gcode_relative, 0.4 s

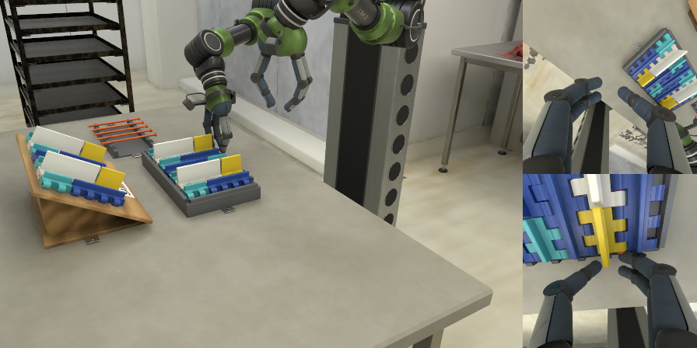R 438 -34 48, -1 0 -100, -18 -98 1, 23, tips 0 -20 145, 12 20 147, -12 19 146. L 482 240 232, 0 0 -100, 48 -88 0, 22, tips 0 20 145, 12 -19 147, -12 -19 147. Base. Camera 1066 879 482, -58 -69 -42, -77 64 1

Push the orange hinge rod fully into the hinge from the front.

T1 G91 G1 X-11.7 Y1.1 Z3.0 A0.0 B0.0 C0.0 S19.8
T1 M100 (index) 0.0 -1.3 -1.1
T2 G91 G1 X0.1 Y0.0 Z-0.1 A0.0 B0.0 C0.0 S22.3
